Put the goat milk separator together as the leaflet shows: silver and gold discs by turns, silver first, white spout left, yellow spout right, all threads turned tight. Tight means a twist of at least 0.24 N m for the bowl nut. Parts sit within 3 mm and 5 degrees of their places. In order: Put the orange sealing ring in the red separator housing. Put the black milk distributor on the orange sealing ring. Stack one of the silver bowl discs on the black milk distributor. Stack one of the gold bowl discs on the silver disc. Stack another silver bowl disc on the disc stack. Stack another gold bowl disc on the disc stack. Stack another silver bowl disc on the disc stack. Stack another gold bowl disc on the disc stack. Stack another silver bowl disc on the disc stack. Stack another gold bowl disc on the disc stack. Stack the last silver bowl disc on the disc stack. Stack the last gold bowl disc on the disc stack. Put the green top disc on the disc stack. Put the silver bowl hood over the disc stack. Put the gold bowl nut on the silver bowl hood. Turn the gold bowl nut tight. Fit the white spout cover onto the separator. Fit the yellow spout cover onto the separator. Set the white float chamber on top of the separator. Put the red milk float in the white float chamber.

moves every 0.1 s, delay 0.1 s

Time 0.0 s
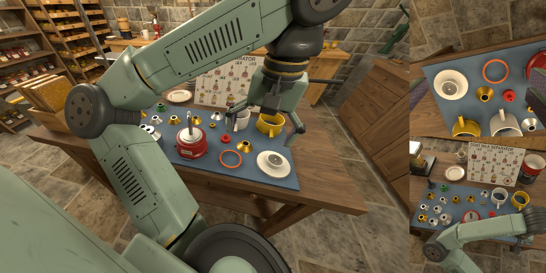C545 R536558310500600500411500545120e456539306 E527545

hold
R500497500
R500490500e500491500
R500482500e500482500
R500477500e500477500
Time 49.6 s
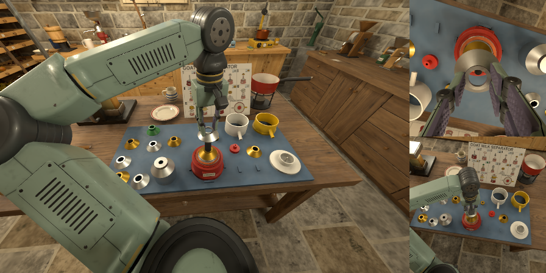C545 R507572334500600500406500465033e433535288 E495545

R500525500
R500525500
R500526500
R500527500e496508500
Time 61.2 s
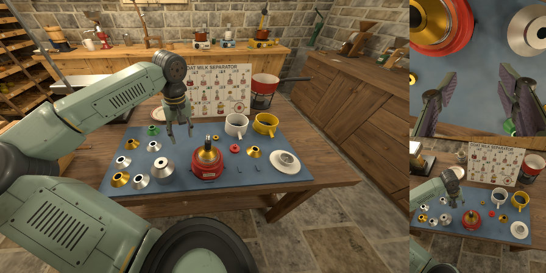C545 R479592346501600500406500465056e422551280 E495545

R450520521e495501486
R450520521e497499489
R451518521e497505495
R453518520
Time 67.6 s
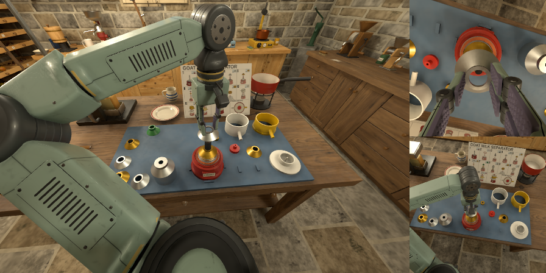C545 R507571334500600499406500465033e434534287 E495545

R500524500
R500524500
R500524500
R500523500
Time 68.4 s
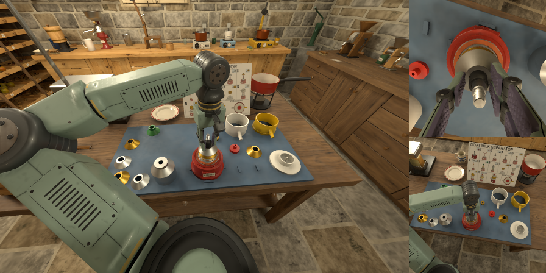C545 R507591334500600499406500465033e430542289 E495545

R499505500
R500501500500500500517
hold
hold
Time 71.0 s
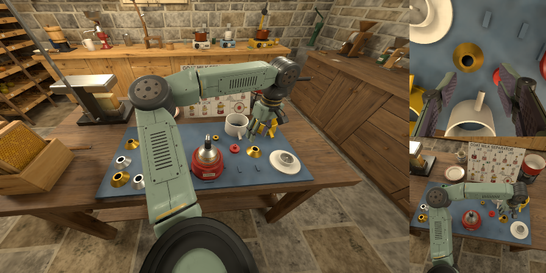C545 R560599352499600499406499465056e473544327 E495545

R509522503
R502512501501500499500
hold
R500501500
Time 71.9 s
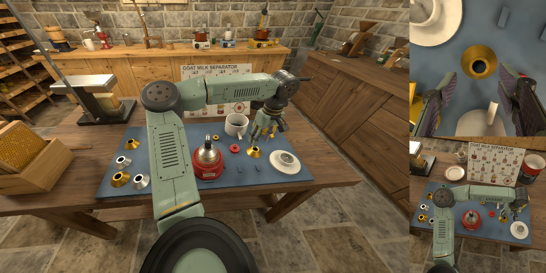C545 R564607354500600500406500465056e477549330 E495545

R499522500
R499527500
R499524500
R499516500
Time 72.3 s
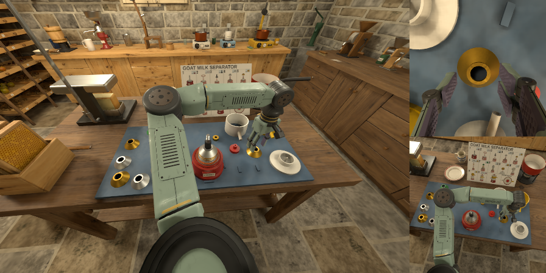C545 R563616354500600500406500465056e476552331 E495545

R500509499
hold
R500500500
R500499501500500499460
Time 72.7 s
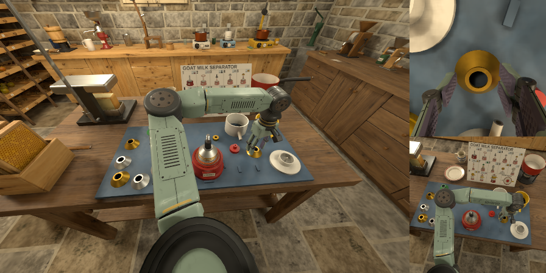C545 R563620353500600500406500465056e476555331 E495545

R500499500500500499460
R500500500500500500460
R500500500500500500460
R500500500500500500460
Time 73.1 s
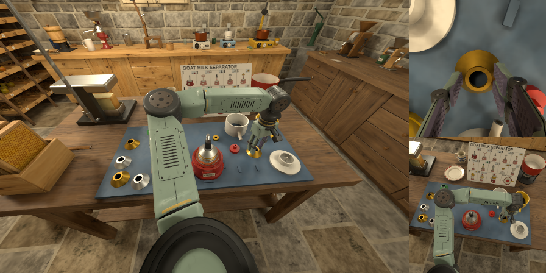C545 R563620353500600500406500465038e475555331 E495545

R500500500500500500490
R500501500500500501490
R500501500500500501490
R500501500500500500490
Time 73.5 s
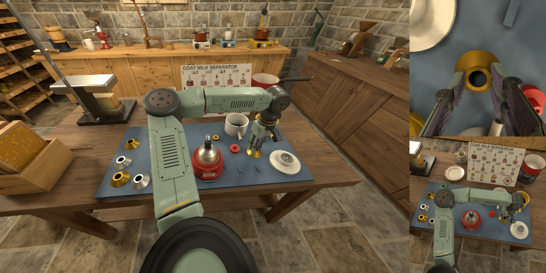C545 R563619353500600500406500465034e475555331 E495545

hold
hold
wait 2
R500495500
R498488500
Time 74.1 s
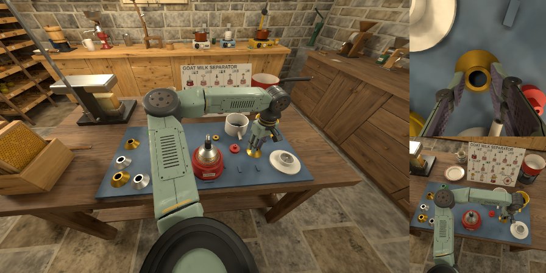C545 R563619354501600500406501465034e475555331 E495545

R492476498
R484467494500500500490
R476460492500500500490
R472459490499500500490
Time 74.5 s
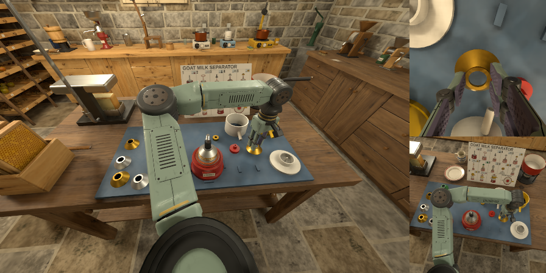C545 R560611352500600501406501465032e472550329 E495545

R470458490
R470458490
R470458489
R470458489
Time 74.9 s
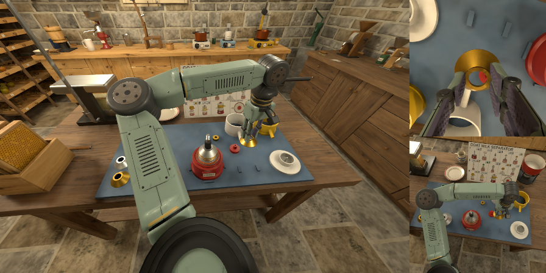C545 R548593349501600500406501465032e462543321 E495545

R469457489
R470458490
R469460489e483485477
R466463488
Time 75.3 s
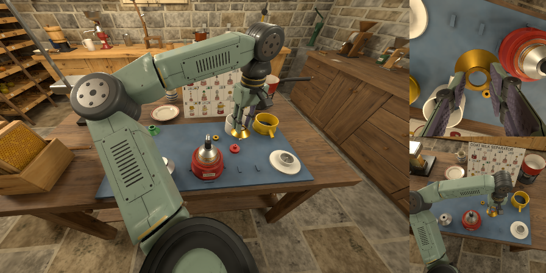C545 R536576344501600500406501465032e454538313 E495545

R460473486500500501500
R455485486
R455498485
R459508486
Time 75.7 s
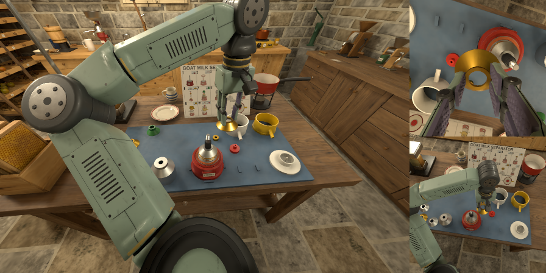C545 R520564339500600501406501465032e444536302 E495545

R472511490
R482510494
R492505497
hold
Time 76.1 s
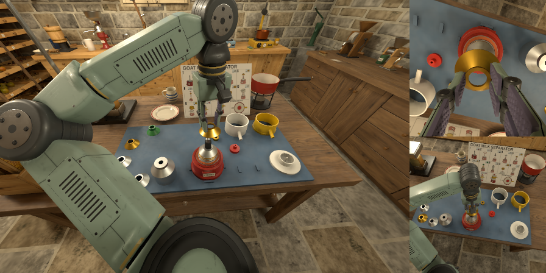C545 R508568334500600500406500465032e434542295 E495545

hold
hold
R500501500502500500500
R500502499504500500500
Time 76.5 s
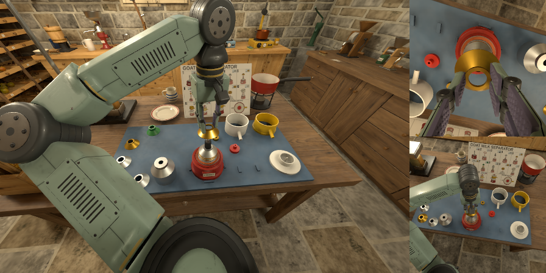C545 R507568334500600500406500465032e434542295 E495545

R500503499505500501500
R500505499505500501500
R500512499504500501500
R500518499503500500500e494507495
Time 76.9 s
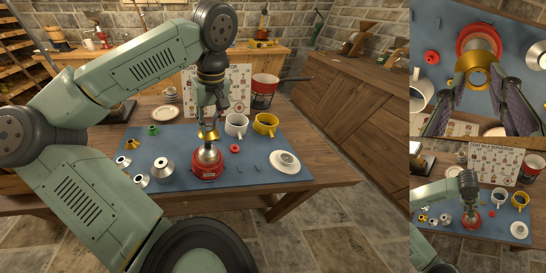C545 R507570334499600507406501466032e432542293 E495545

R500523500e494508496
R500524500e494510498
R500525500
R500525500
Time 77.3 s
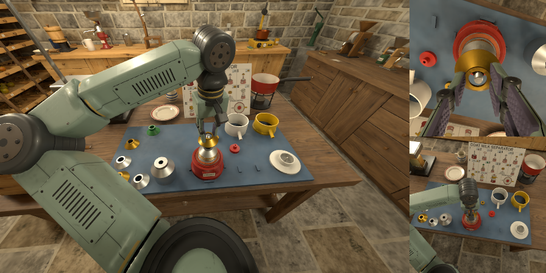C545 R507579333499600509406502466032e430546292 E495545

R500525500
R500523500
R499519499
R500512500
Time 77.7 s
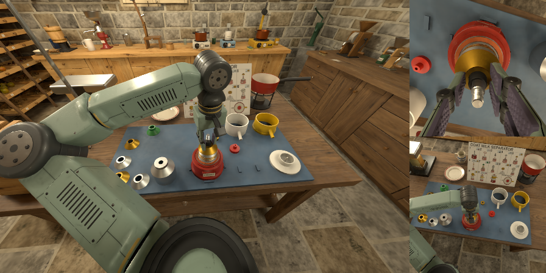C545 R507589334499600509406502466032e428551292 E495545

R500506500
R500502500500500500518
hold
hold
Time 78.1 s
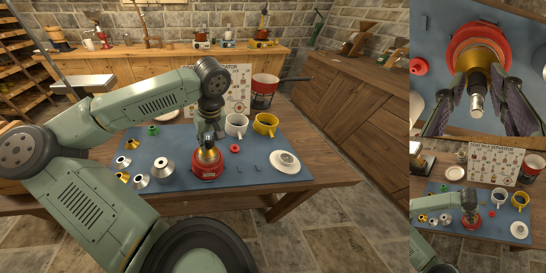C545 R507591333499600509406502466036e427552292 E495545

hold
hold
hold
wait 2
R500494500
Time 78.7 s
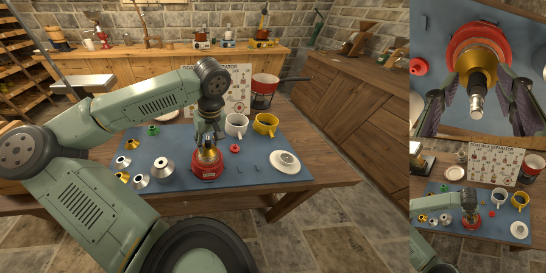C545 R507592333499600509406502466051e427552292 E495545

R500485500500500500505
R499472500
R496461500
R483461501499500500500e500478483
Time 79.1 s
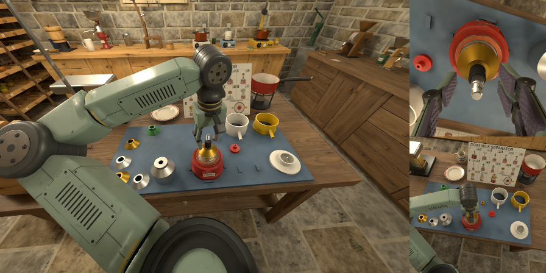C545 R506583333499600509406502466056e428550292 E495545

R469469502498500500500e493481471
R456489502e485496465
R450506503498500500500e482502460
R449518503e481512463
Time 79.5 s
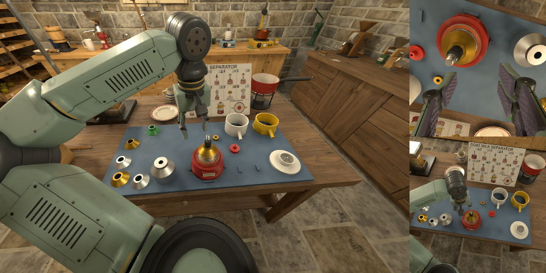C545 R493574334499600507406502466056e426544282 E495545

R449520503e485510463
R449521503499500500500e487509463
R447521503e490508466
R449521503499500500500e494503469
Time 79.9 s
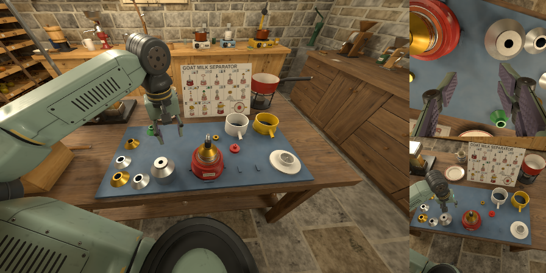C545 R472582336500600505406502466056e419548266 E495545

R449521502499499501500e495505473
R450520502499499501500e494511479
R449521503499500501500e493518484
R450521503499500500500e497507485
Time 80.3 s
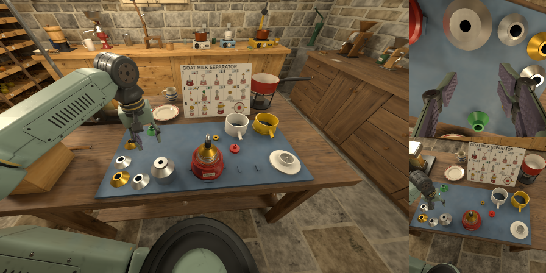C545 R448592337500600503406501465056e415553254 E495545

R450521503499500500500e500499485
R448520503499500501500e499502488
R449521503499500501500e497511494
R451521503e497512498
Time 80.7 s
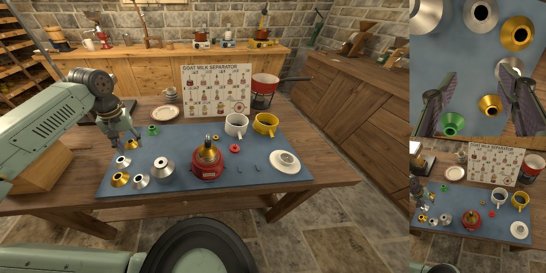C545 R427601338500600501406501465056e415556249 E495545

R458518503499500501500e497512500
R468513502e498508502
R481508502
R491504501
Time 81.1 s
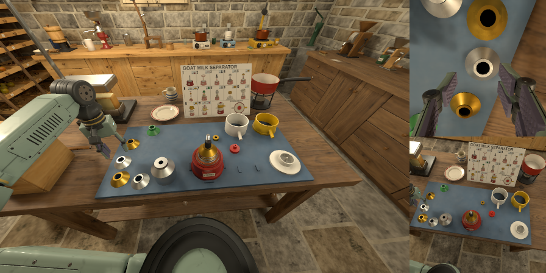C545 R414606339500600500406500465056e414559249 E495545

hold
hold
hold
hold
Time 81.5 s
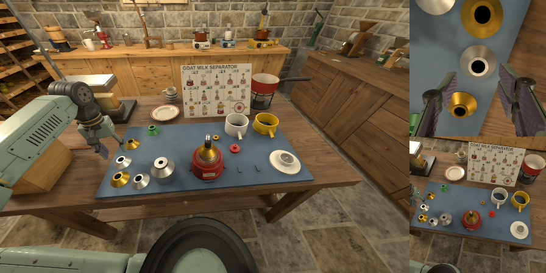C545 R413607339500600500406500465056e414559249 E495545

hold
R500499500
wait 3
R500506501
R500513501
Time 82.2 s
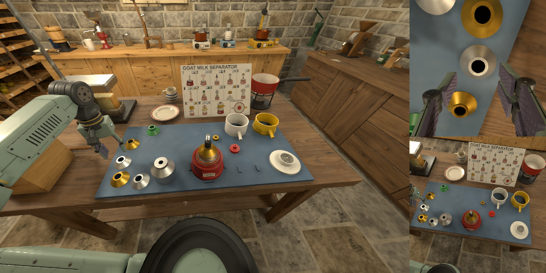C545 R413607339500600500406500465056e414559249 E495545

R500523500499500499500
R499528500
R499524500
R500517500
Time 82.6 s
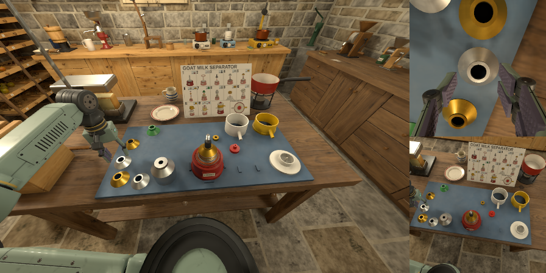C545 R412615339500600499406500465056e413563250 E495545

R500508499
hold
hold
R501500500500500500460
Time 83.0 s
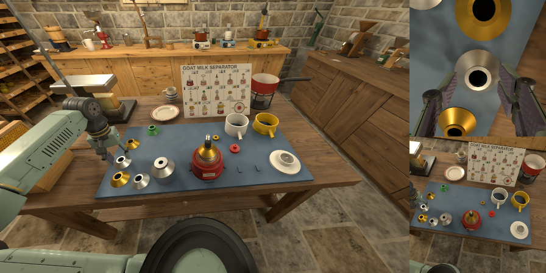C545 R412619339500600499406500465056e413566249 E495545

R501500500500500500460
R500500500500500500460
R500500500500500500460
R500500500500500500460
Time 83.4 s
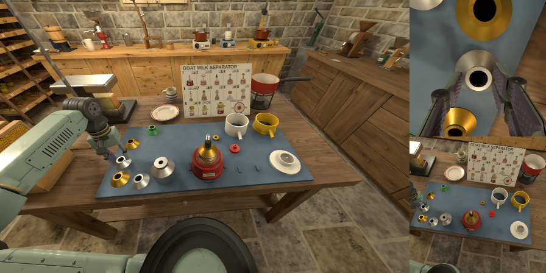C545 R412619339500600499406500465037e413566249 E495545

hold
hold
hold
hold
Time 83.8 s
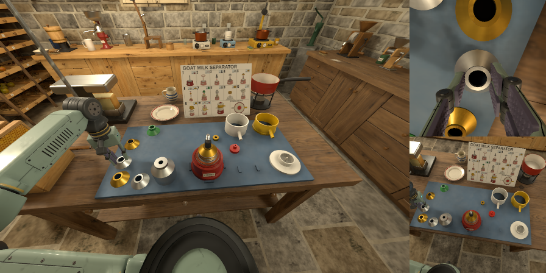C545 R412619339500600499406500465033e413565249 E495545

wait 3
R499501500
hold
hold
R500495500
R502487500
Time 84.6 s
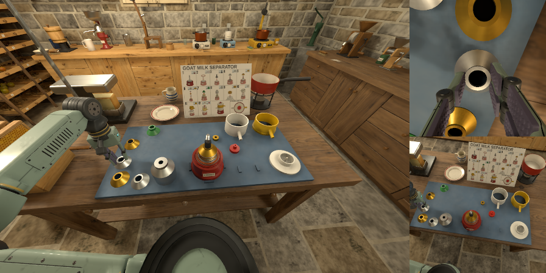C545 R412619339500600499406500465033e413566249 E495545

R513477500
R526470499
R537468498
R542468498
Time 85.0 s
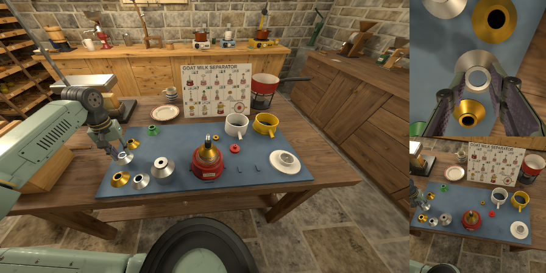C545 R419609339500600500406500465033e413561249 E495545

R543468498
R543468498
R544468498
R546467499
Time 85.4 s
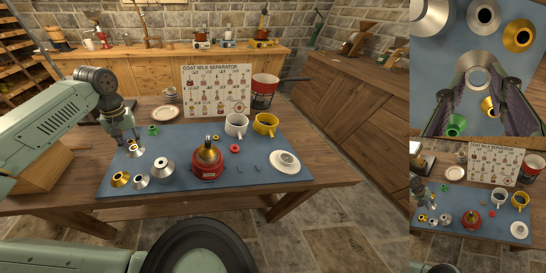C545 R437596338500600500406500465033e415553251 E495545

R546467499
R544468498e511475512
R544468498
R545467498e510484520
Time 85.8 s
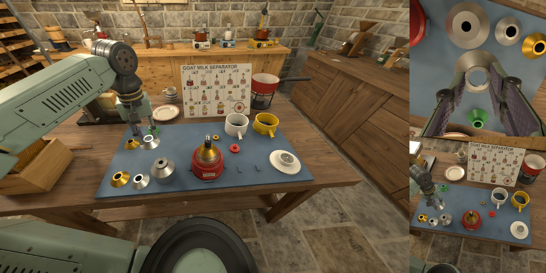C545 R455582337500600499406499465033e419544256 E495545

R544468499e507492525
R544469499e511487525
R545471498e512488527
R548473498e514490531
